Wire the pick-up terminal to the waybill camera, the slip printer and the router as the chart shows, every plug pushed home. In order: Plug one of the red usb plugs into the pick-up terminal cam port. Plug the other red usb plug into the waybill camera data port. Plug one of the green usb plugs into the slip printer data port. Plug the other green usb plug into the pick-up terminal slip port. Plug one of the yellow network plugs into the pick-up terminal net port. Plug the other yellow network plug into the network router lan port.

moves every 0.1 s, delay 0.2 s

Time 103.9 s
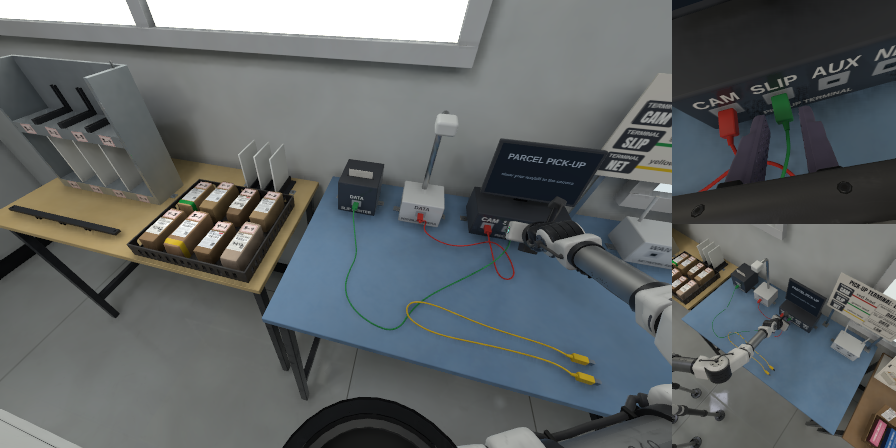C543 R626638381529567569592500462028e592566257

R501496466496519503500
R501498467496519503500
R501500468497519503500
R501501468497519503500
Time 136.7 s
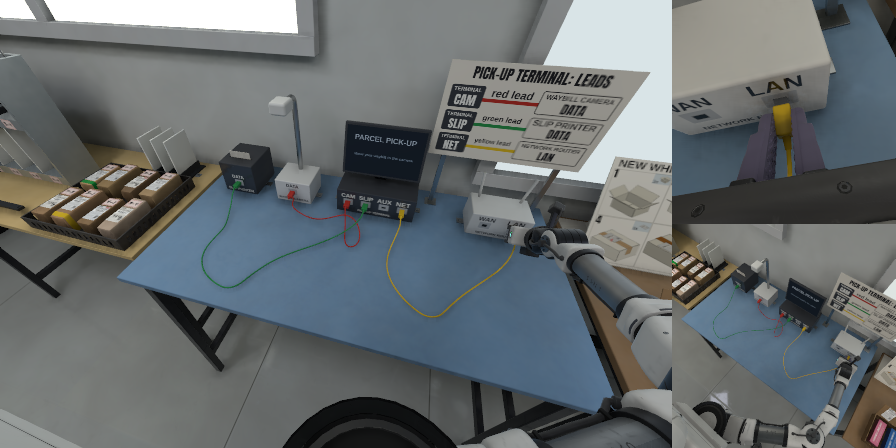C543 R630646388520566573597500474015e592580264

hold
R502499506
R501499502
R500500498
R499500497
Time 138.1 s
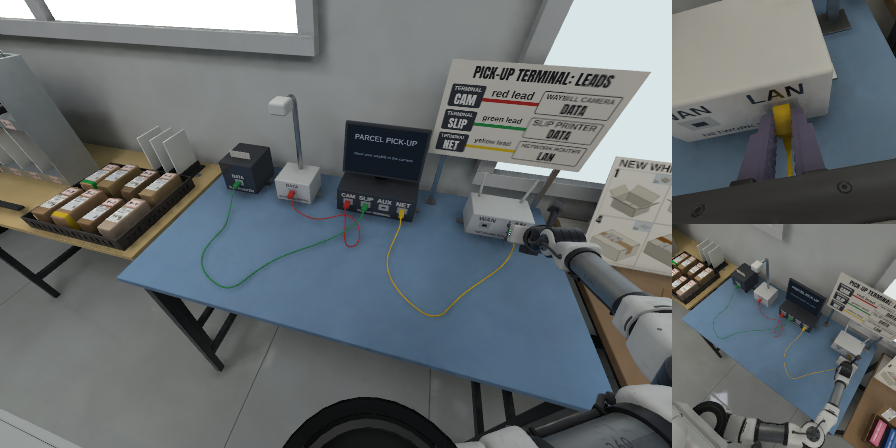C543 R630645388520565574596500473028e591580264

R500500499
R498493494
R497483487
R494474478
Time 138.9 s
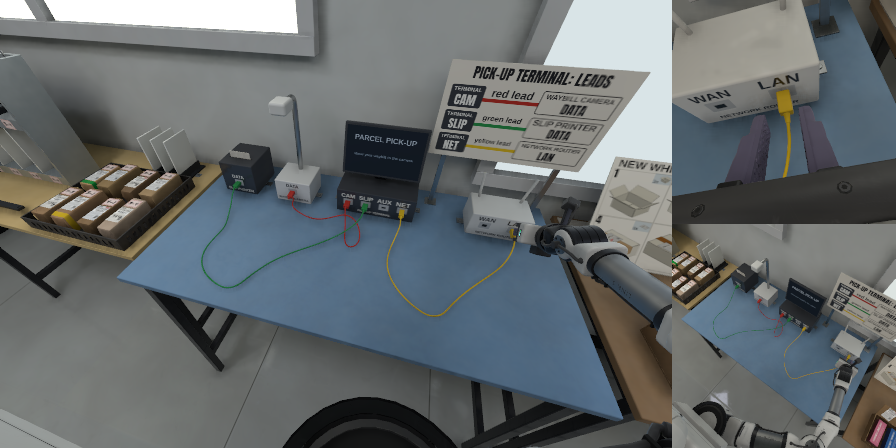C543 R627633376521564574596500473028e593568250

R490473464
R490474463
R489474464
R491478468
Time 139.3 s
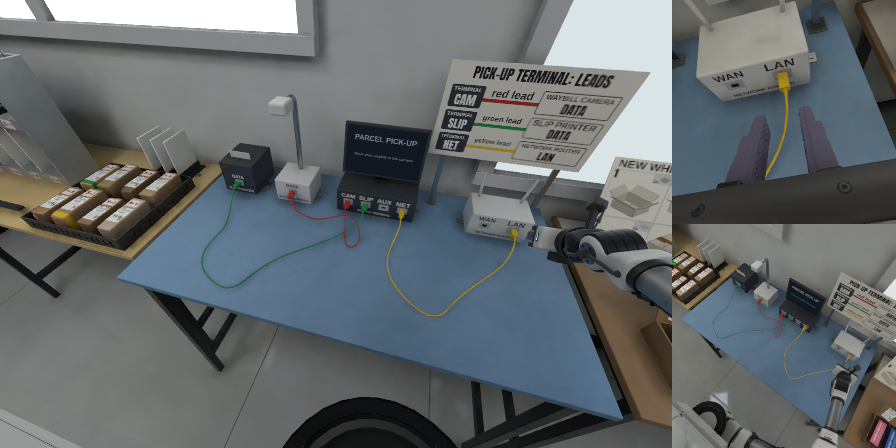C543 R623621361521564574596500473028e590557234

R493484476
R496491487
hold
hold
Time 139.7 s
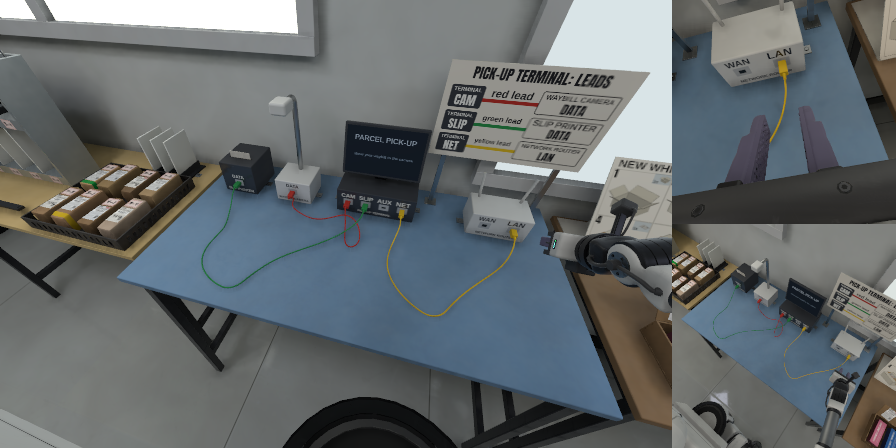C543 R620614350521564574596500473028e587552223

hold
hold
hold
hold
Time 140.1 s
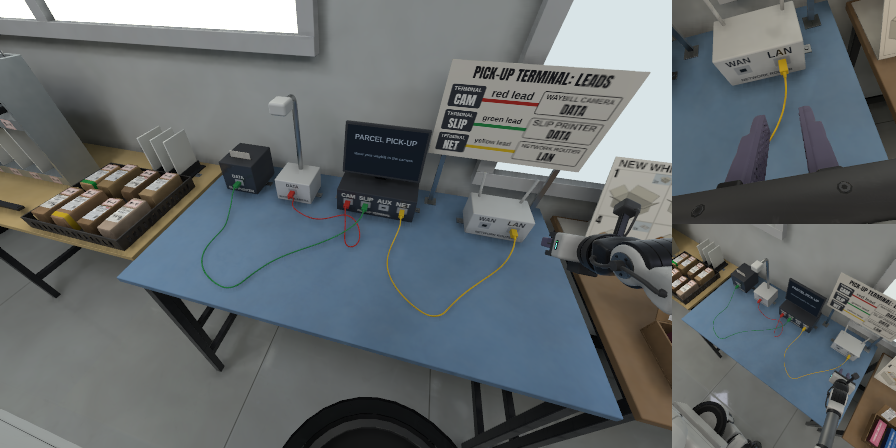C543 R620614350520565574596500473028e587552223

hold
hold
hold
hold
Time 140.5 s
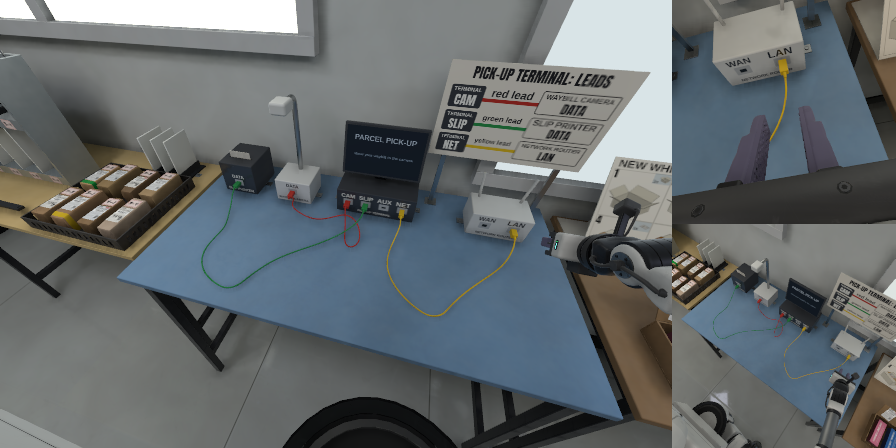C543 R620614350520565574596500473028e587552223

hold
hold
hold
hold
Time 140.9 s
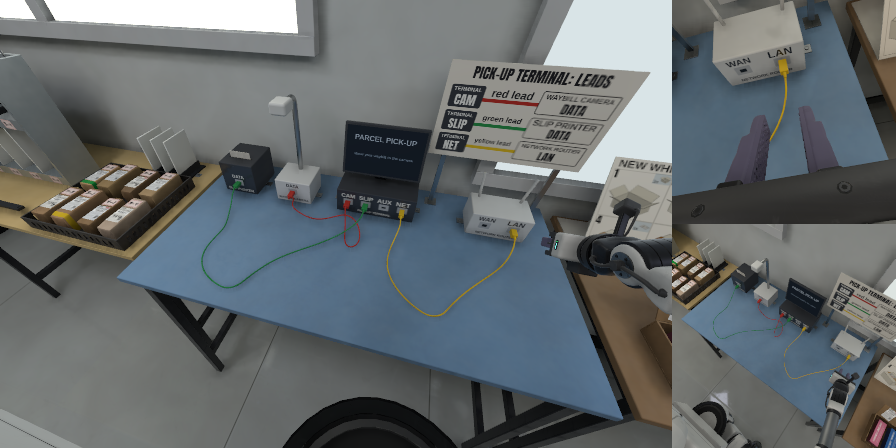C543 R620614350520565574596500473028e587552223

done
